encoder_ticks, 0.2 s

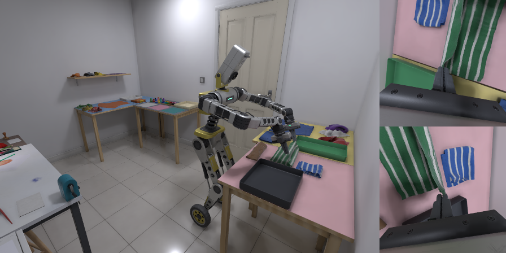R joints 79 13 -96 83 -126 73 -14, 540 -8 862, 44 1 -90, 90 2 44, 2. L joints 57 55 -68 98 64 -60 -50, 531 238 862, 43 -22 -88, -90 -2 -44, 2. Torso joints 403. Base. Camera 762 -1213 1429, -61 71 -34, 76 65 -2
2948,2200,959,2997,619,2879,1892,2,2701,2673,1279,3168,2778,1368,1483,2,403,0,0,2048

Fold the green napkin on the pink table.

2930,2211,939,3042,571,2878,1943,0,2666,2698,1273,3211,2734,1405,1517,0,403,0,0,2048
